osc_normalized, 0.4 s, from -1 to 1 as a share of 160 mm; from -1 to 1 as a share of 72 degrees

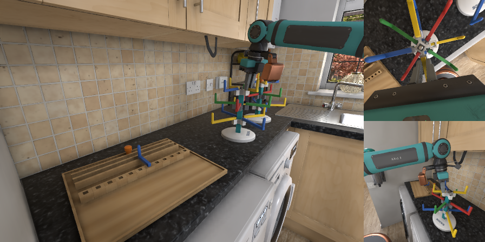R 702 65 259, 21 -3 -98, -12 -99 1, 11. Base. Camera 132 698 363, 85 -43 -31, -46 -89 -2

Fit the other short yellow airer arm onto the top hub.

[0.001, 0.002, -0.002, 0.000, 0.000, 0.000, 0.53, 0.000, 0.000, 0.000]
